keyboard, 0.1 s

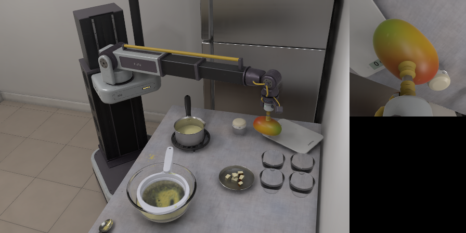R 329 907 1282, 0 100 0, -91 0 -42, 0. Camera 1031, -4 56 83, 100 8 0

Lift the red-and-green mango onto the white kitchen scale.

> d23 w2
